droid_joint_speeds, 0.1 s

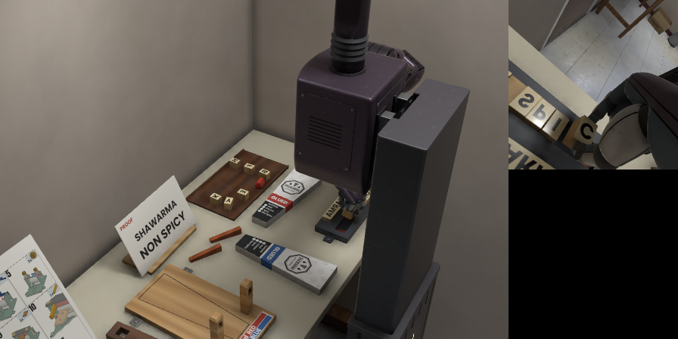R joints 2 68 -65 120 57 -74 -128, 123 -274 63, 14 0 -99, -99 0 -14, 14, tips 13 21 104, 13 56 105, 6 38 52, -9 36 47, -19 35 42. Torso joints 841. Base. Camera -364 965 1151, 43 -68 -59, -85 -53 -1

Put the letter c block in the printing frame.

[0.01, -0.07, -0.01, -0.12, 0.00, 0.02, -0.06, 1.00, 0.000, 0.000, 0.000, 0.000, 0.000, 0.000, 0.000, 0.000, 0.000, 0.000, 0.000, 0.000, 0.000, 0.000, 0.000, 0.000, 0.000, 0.000, 0.00]
